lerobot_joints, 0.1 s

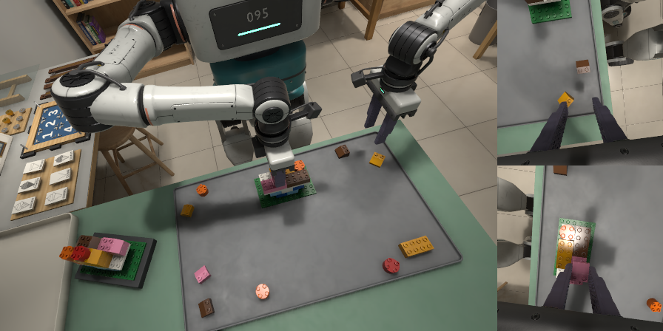R joints 102 20 -102 104 -81 80 -8, 401 -39 895, 0 0 -100, 100 0 0, 30. L joints 108 63 -111 131 93 -81 -23, 339 247 882, 0 0 -100, -100 -1 0, 47. Torso joints 321. Base. Camera 718 -96 1470, -54 -1 -84, 21 97 -15
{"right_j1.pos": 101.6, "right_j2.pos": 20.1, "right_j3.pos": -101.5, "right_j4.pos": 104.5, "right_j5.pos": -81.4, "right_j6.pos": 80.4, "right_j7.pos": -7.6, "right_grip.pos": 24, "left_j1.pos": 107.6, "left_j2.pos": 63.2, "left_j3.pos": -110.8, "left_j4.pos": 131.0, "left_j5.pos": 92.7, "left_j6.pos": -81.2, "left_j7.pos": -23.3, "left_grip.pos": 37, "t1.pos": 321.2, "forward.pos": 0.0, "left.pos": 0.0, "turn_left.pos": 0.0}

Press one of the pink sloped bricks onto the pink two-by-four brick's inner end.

{"right_j1.pos": 101.1, "right_j2.pos": 19.8, "right_j3.pos": -101.7, "right_j4.pos": 104.9, "right_j5.pos": -81.8, "right_j6.pos": 79.8, "right_j7.pos": -7.1, "right_grip.pos": 0, "left_j1.pos": 107.6, "left_j2.pos": 63.2, "left_j3.pos": -110.8, "left_j4.pos": 131.0, "left_j5.pos": 92.7, "left_j6.pos": -81.2, "left_j7.pos": -23.3, "left_grip.pos": 37, "t1.pos": 321.2, "forward.pos": -0.1, "left.pos": 0.0, "turn_left.pos": 0.0}
